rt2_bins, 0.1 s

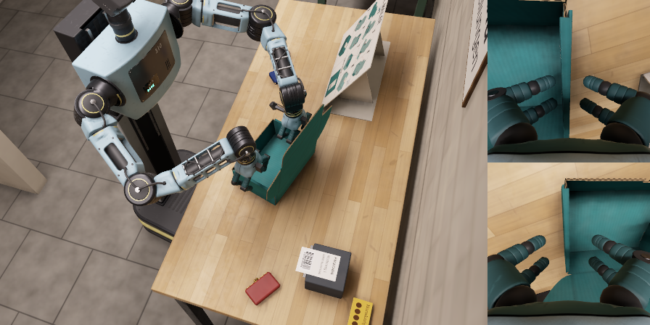R 504 -107 910, 1 10 -99, 13 99 10, 60, tips 19 -38 120, 19 38 120, -19 38 120, -19 -38 120. L 535 142 850, 0 8 -100, 13 99 8, 33, tips 19 25 111, 19 -24 111, -19 -24 111, -19 24 111. Base. Camera 931 -696 2119, -33 43 -84, 87 47 -10

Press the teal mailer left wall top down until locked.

0 128 128 128 128 128 128 118 128 128 128 128 128 128 128 128 128 128 128 128 128 128 123 128 128 128 201 128 127 127 128 130 126 128 130 126 128 126 126 128 128 128
